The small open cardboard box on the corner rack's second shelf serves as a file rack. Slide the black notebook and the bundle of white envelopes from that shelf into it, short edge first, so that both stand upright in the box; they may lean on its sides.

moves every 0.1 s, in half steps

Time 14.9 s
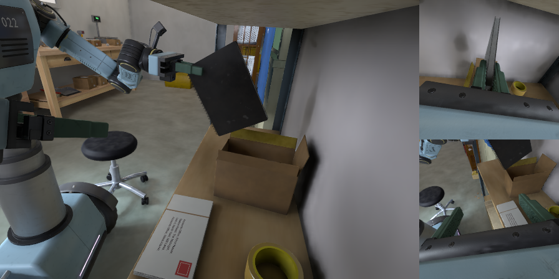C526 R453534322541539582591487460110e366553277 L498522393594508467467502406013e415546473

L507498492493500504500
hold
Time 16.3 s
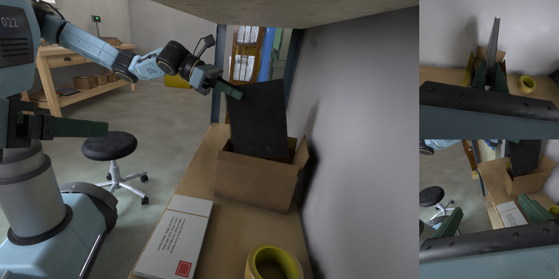C526 R453534322541539582591487460110e366552277 L525537387587537467466498406013e426532460

L540538498506500524500
L539538501506500524500
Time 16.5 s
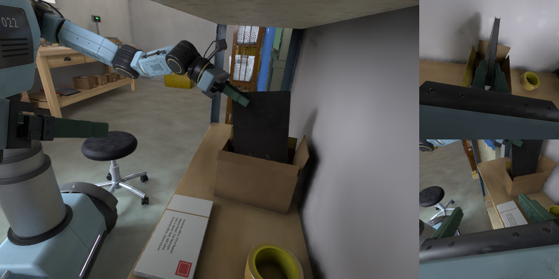C526 R453534322541539582591487460110e366553277 L530541387583546468466497406013e429528456

L531544506504500523500
L525550511501500518500
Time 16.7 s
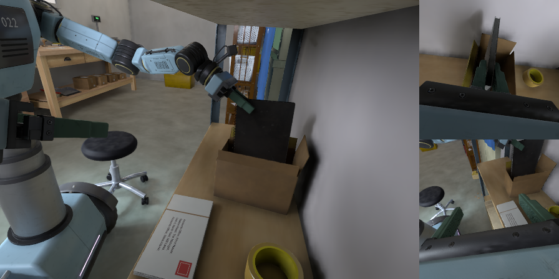C526 R453534322541539582591487460110e366553277 L532545387579552469466496406013e430523451

L515554519497500511500
L505550522495498507500
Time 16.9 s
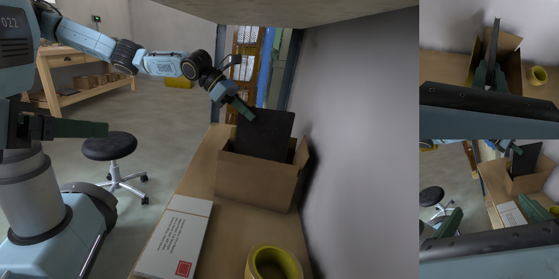C526 R453534322541539582591487460110e366553277 L534553390576556468466492406013e430523449

L500544521
L501532513
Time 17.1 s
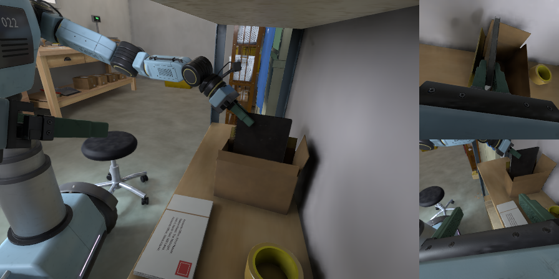C526 R453534322541539582591487460110e366553277 L534557392576557468467491406013e430525450

L501524506497500499500
L502518503
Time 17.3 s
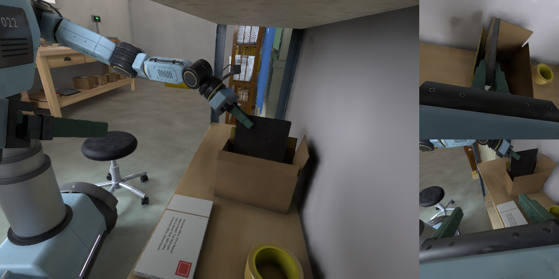C526 R452533322541539582591487460110e366553277 L534558392576557468467491406013e429526450

L502518503
L501520502500500500500
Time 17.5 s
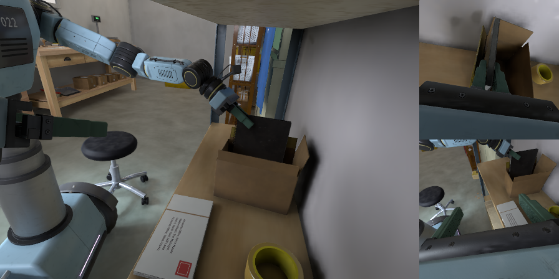C526 R452534322541539582591487460110e366553277 L535558392576557467467490406013e429525450

hold
hold
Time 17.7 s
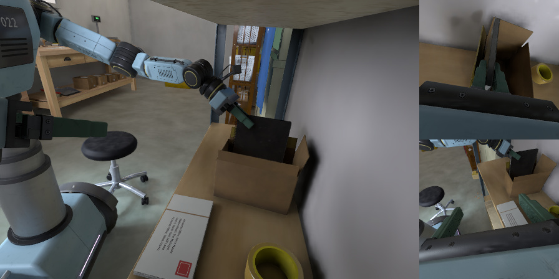C526 R452534322541539582591487460110e366553277 L535558392575557467467490406013e429525449

L499510503500498500510
L499502503
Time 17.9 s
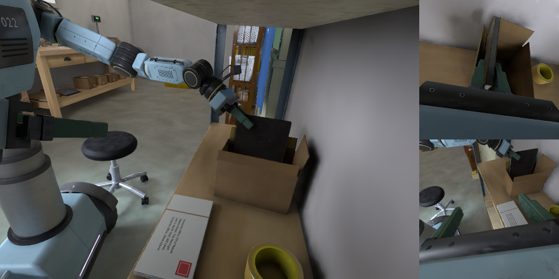C526 R453534322541539582591487460110e366553277 L534559393575558468467490406023e429525450

L500498500
hold
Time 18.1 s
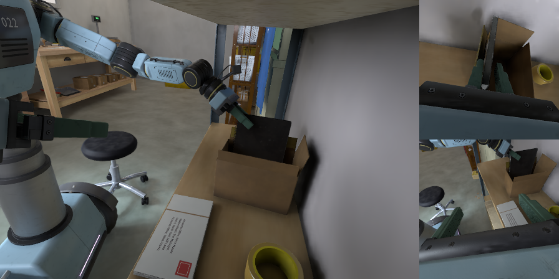C526 R453534322541539582591487460110e366553277 L534558393576557468467490406023e429525450

hold
hold
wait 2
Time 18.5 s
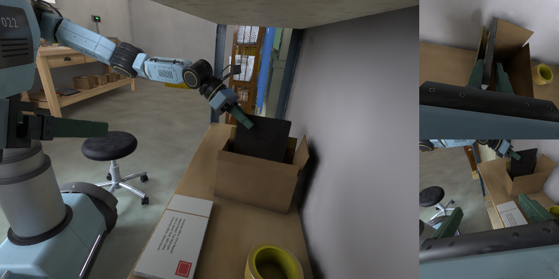C526 R453534322541539582591487460110e366553277 L535558393576557468467490406023e429526450

L487496505
L472490511
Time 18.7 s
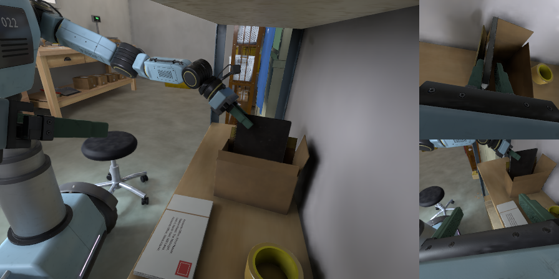C526 R453534322541539582591487460110e367553277 L533558393576557468467490406023e429526452

L458484519
L445482521
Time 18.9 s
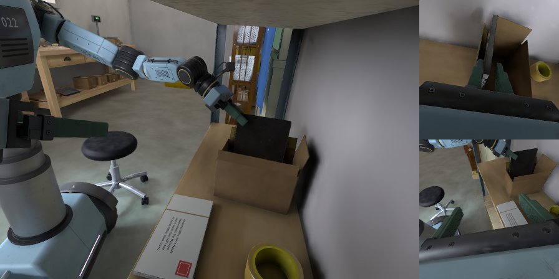C526 R453534322541539582591487460110e366553277 L529556395576557468467490406023e428529458

L438482525
L437490526
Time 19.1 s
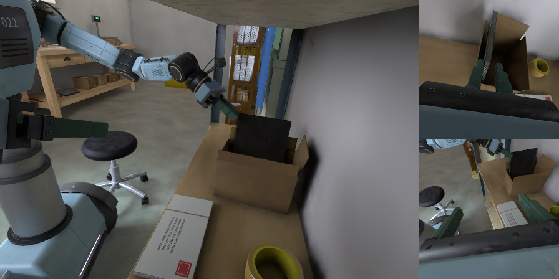C526 R453534322541539582591487460110e366553277 L522554398576557468467490406023e426532466

L439512529
L441536533e462542551
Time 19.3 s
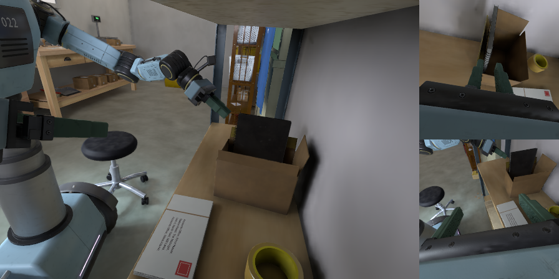C526 R453534322541539582591487460110e367553277 L515555401576557468467490406023e423536472

L441554535499502503500e455548548
L441564535e451544548
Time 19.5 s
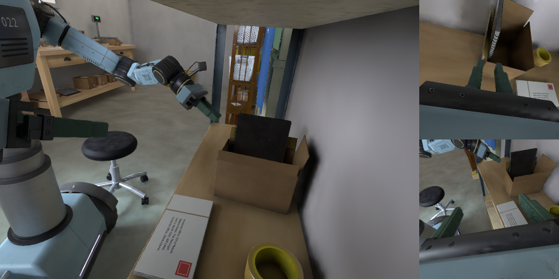C526 R453534322541539582591487460110e366553277 L508561405575557467467490406023e418541477

L441568535500500500500
L444566531
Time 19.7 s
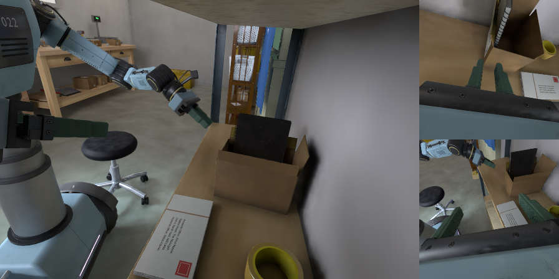C526 R453534322541539582591487460110e366552277 L502568409575557467467490406023e412546483

L449564528
L455558525
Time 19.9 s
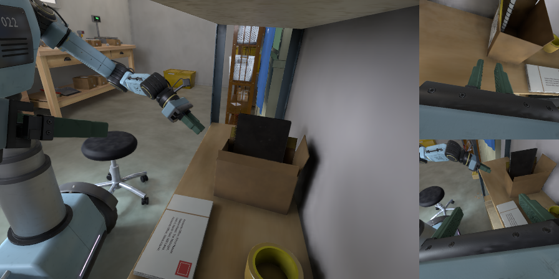C526 R453534322541539582591487460110e366553277 L496575412575557467467490406023e406549487

L465544519502500499500
L476528514
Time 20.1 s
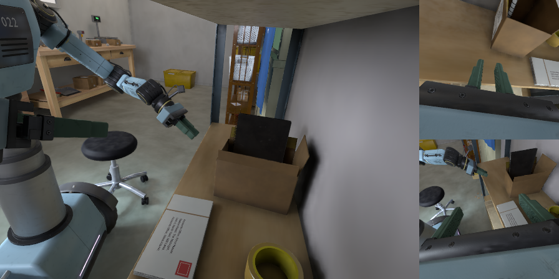C526 R453534322541539582591487460110e366553277 L493579414575557468467490406023e402552489

L488514507
hold
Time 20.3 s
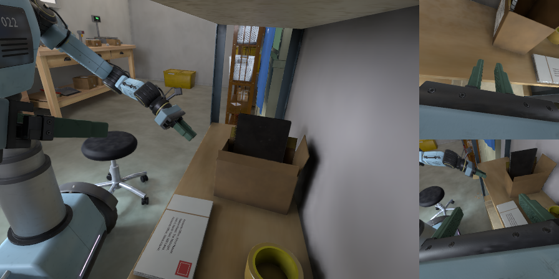C526 R453534322541539582591487460110e366553277 L490582415576557468467491406023e401552490

hold
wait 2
R502502503501500502500
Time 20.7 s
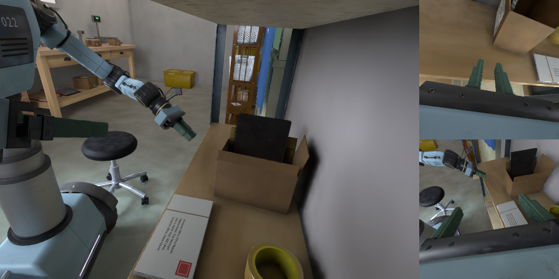C526 R453534322541539582591487460110e366553277 L490582415576557468467491406023e401552490

R507506508501502506500
R511510512500502509500
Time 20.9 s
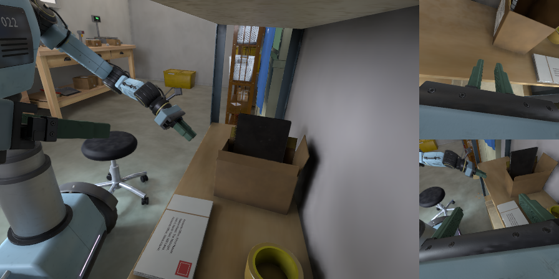C526 R453534323541540582591489460110e367552277 L490582415576557468467491406023e401552490

R516512516501504511500e518504504
R519516522503504514500e523506508
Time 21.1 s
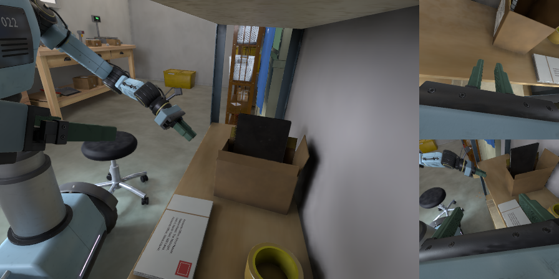C526 R455536325540541582591493459110e369553278 L490582415576557468467491406023e401552490

R523520529503504519500e526502506
R526524534503506521500e529498507
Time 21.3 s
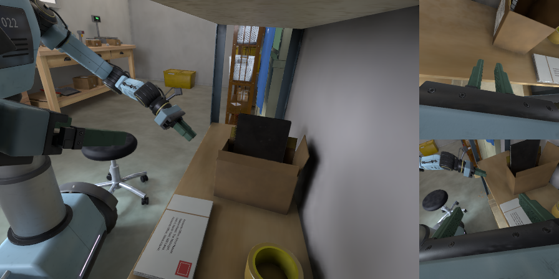C526 R457538328538543582590500457110e372553278 L490582415576557468467491406023e401552490

R528528537502508524500e532500508
R529530541501510527500
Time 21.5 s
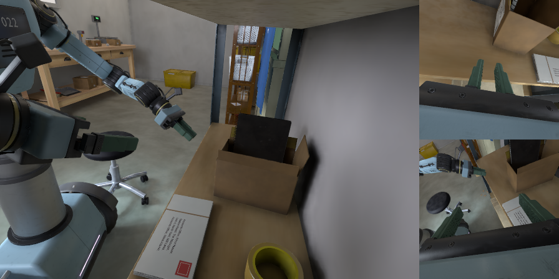C526 R460541332537546581589509455110e375553279 L491582415576557468467491406023e401552490

R531534547498512529500
R530536550496512530500
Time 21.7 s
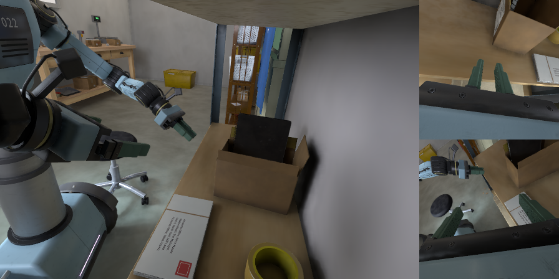C526 R464545337535550579585518451110e380552280 L490582415576557468467491406023e401552490

R528540551496512530500e544492510
R529542552494514531500e543488508
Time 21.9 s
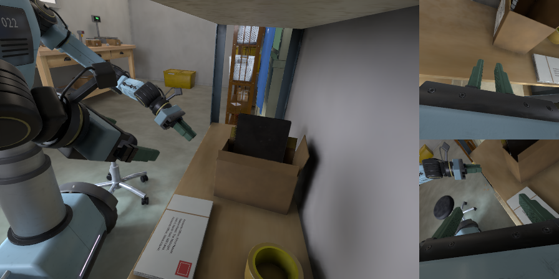C526 R467549343532555577580527447110e385552281 L490582415576557468467491406023e401552490

R529544552491518530500e546484509
R527546549489520529500e546482509
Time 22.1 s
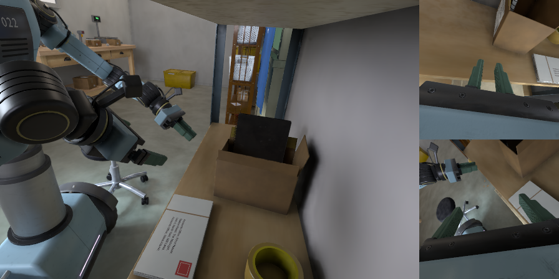C526 R470554349530561573573535441110e390550282 L491582415576557468467491406023e401552490

R525550545487522526500e547480511
R523550542486522524500e547478511
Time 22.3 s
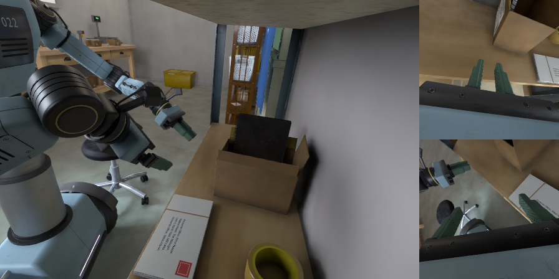C526 R473560354529568567564539433110e395548283 L491582415576557468467491406023e401552490

R523550538483524523500e547474511
R524552528481528520500e546472509
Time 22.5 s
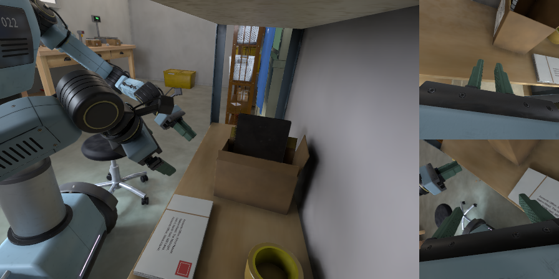C526 R476566358529574560554540425110e401545285 L490582415576557468467491406023e401552490

R524552519480528513500e543470508
R522550511481528511500e541468507
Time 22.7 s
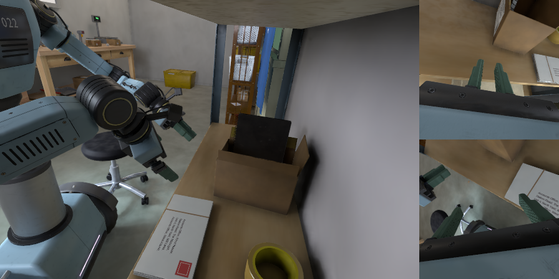C526 R479571360530580551543536417110e405542286 L490582415576557468467491406023e401552490

R524546503481530506500e539466508
R526544493480530504500e536464507
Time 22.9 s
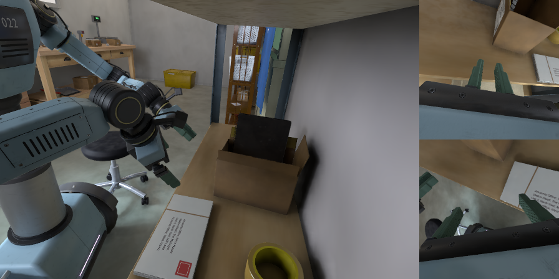C526 R482577361534585541532531411110e410538287 L490582415576557468467491406023e401552490

R527542483479530500500e533462507
R528536476482530496500e530462504
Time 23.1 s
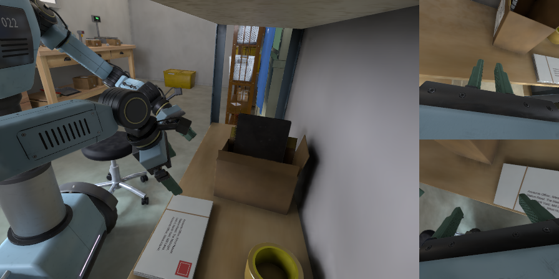C526 R485581359537588530521524405110e414534288 L491582415576557468467491406023e401552490

R528530468483528494500e527462503
R530526463484526491500e524462503
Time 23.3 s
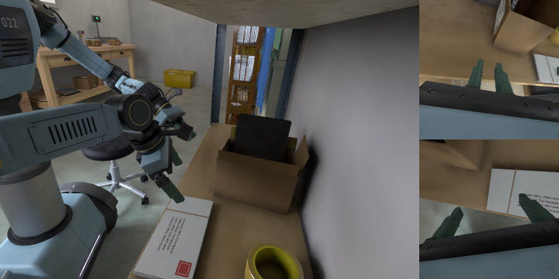C526 R488585355542588520511517402110e417530288 L490582415576557468467491406023e401552490

R531520460485526490500e523462504
R529516457487524489500e517468502
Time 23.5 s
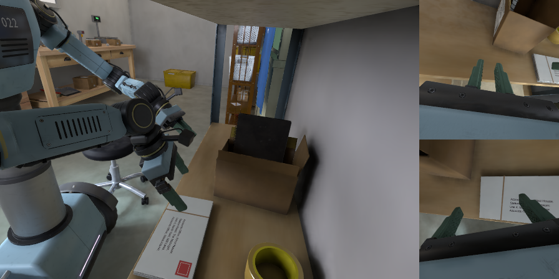C526 R491587351547587511502511401110e419526288 L490582415576557468467491406023e401552490

R528510455488520486500e514470501
R525506454489518488500e514468501
